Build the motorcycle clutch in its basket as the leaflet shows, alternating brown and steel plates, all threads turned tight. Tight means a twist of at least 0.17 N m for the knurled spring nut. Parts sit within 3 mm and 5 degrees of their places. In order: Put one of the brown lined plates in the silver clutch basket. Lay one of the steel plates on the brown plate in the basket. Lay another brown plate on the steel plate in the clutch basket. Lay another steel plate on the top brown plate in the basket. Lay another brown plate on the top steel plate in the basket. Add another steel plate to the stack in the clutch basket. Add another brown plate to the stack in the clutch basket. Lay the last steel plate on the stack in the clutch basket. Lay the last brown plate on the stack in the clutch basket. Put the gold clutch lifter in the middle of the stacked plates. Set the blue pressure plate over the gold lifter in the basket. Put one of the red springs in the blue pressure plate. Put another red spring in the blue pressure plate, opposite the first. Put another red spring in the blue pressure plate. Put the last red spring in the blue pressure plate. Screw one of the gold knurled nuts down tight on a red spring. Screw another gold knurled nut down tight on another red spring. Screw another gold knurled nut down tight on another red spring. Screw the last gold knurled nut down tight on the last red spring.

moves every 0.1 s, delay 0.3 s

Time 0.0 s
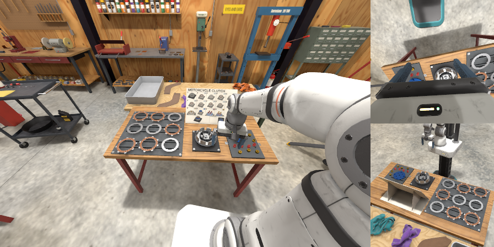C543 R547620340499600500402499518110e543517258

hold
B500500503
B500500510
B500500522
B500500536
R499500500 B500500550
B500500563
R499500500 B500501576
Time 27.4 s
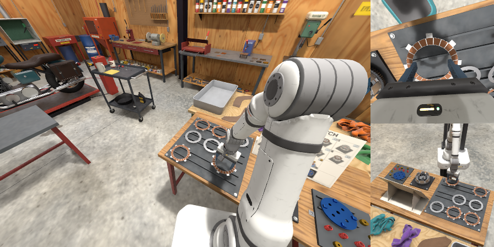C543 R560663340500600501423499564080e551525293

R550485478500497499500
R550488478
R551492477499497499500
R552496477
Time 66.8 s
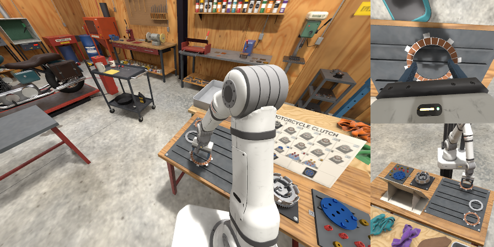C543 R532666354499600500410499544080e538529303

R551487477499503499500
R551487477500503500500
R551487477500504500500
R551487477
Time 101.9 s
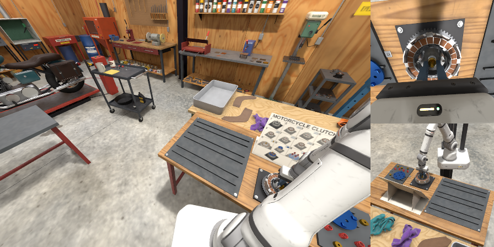C543 R624669312500600500416500554020e584531284

R505459497
R518467492
R531481486499499500540
R543494483499498500540
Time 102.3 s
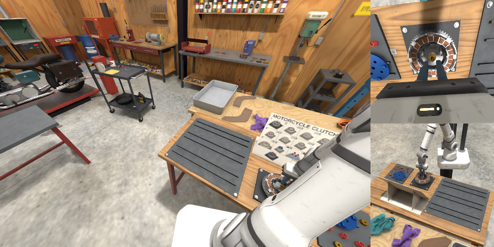C543 R626654311500600500416500554020e576526278

R548501480500497500540
R549506479500497500540
R549509479
R548513480500498500500
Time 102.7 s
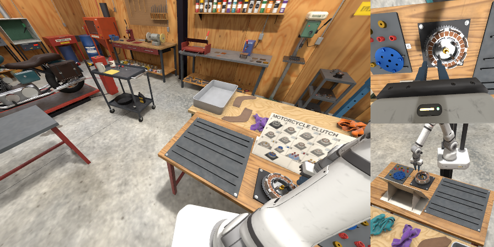C543 R641651305500600500414500552034e582528275

R546517480500497500500
R546520480
R545521481499498499500
R543521482499498499500
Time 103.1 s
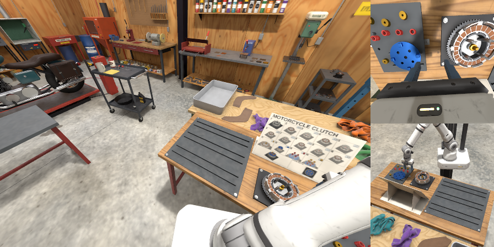C543 R661656296499600500413499549065e597535274

R540520483500498499500
R531516486
R521511491500499500500
R510505496
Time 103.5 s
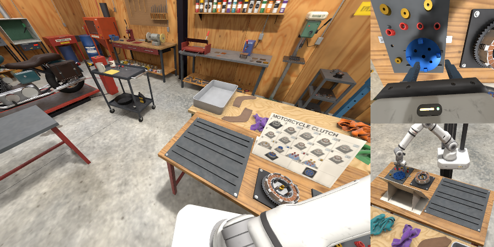C543 R680665289500600500411500546065e611546271

R504501499
R501500500500500499500
hold
hold
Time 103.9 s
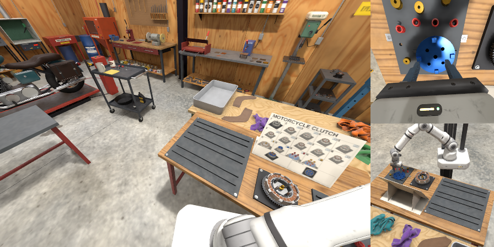C543 R686668286500600500411500545065e616551270

R496506501
R493513502500499500500
R493517503
R494517502
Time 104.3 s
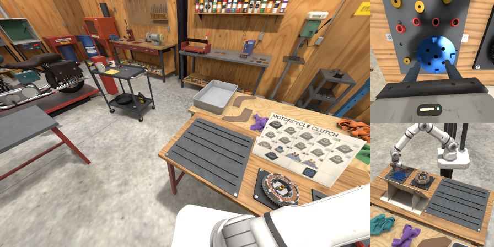C543 R685669286500600500411500545065e616551271

R497516501
R499514500
R500508500
hold
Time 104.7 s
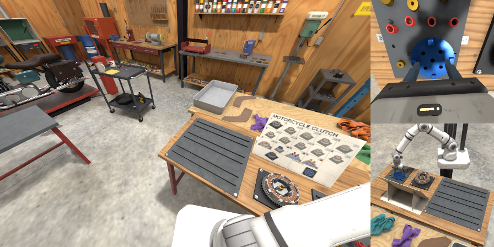C543 R683676287500600500410500544065e618553272

hold
R500500500
R500500500500500500511
R500500500
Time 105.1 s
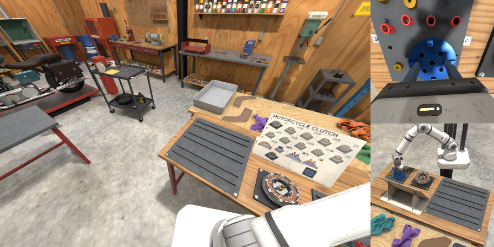C543 R683678287500600500410500545065e618554272

hold
hold
hold
hold
R498491501
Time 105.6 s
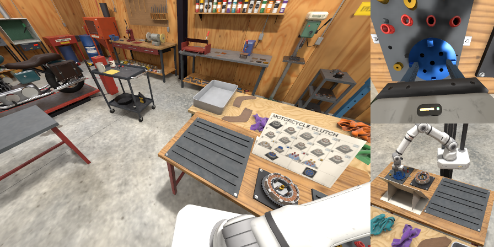C543 R683678287500600500410500545072e618554272

R494481502
R484470507500501500500
R474466511500502500500
R467463514500502500500
R464464515500502500500
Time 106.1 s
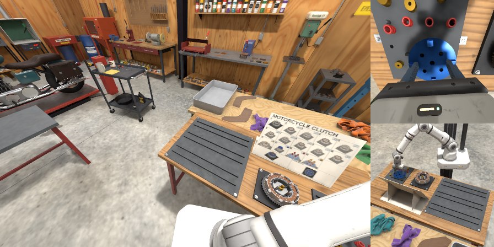C543 R679672288500600500411500545072e614549272

R461469517500502500500
R457474518500503501500
R454482519500503501500
R453488520500502500500
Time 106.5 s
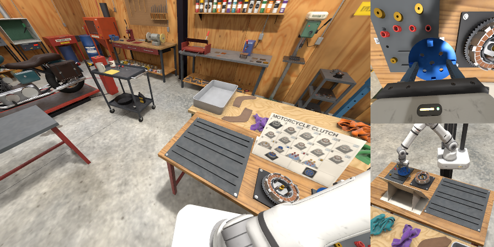C543 R665657295501600500412501548072e599537273

R452495521500502500500
R451499521500502500500
R453501520500502501500
R456501518501502501500
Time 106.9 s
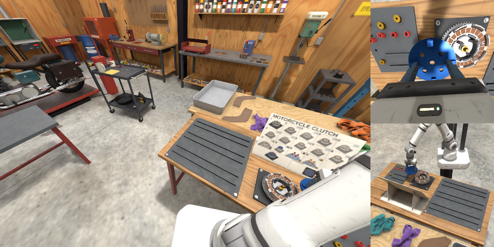C543 R645652303501600500414501551072e585529275

R466501514
R476500510500501500500
R488500505
hold
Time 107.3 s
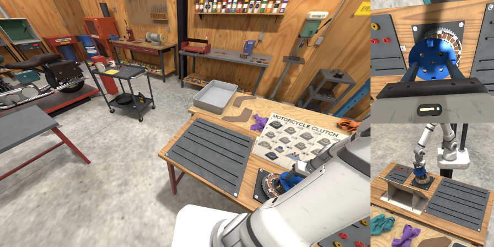C543 R627653310500600500415500553072e575525276

hold
R501499500
hold
R500502500
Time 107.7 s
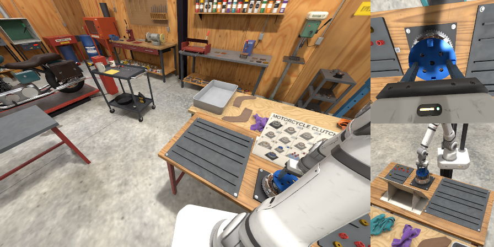C543 R624653312500600500416500554072e573525277

R500509500
R500515501
R501518501
R500518500
R500518499
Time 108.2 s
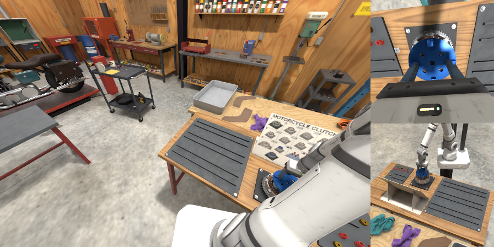C543 R624656312500600500416500554072e576526278

R500516500
R500513500
R499508500
R500503500
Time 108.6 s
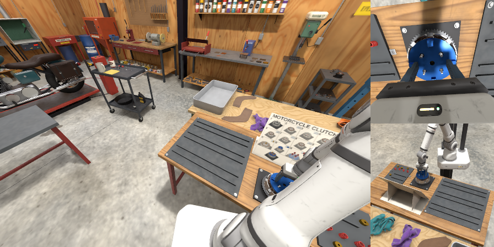C543 R624664312500600500416500554072e581529282

R500500500
hold
hold
R500500500500500500490
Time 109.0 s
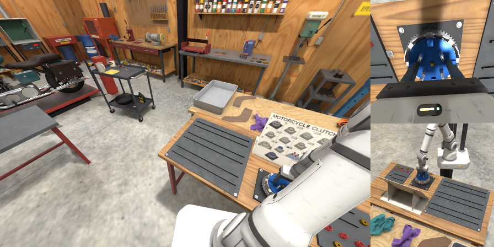C543 R624667312500600500416500554072e583530283

R500500500500500500490
R500500500500500500490
hold
R500499500500500500503
hold
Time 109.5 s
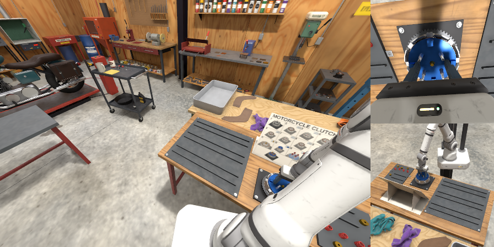C543 R624667312500600500416500554062e583530283

hold
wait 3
R500491500
R500480499
R502467498
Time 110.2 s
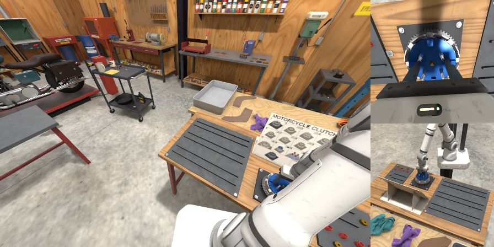C543 R624667312500600500416500554065e583530283

R505462495
R515471484
R525485472500500500466
R534497465
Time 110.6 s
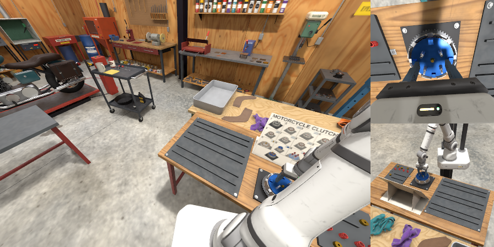C543 R625657311500600500416500554065e575525277

R536504463
R535510462
R534515463
R533522465
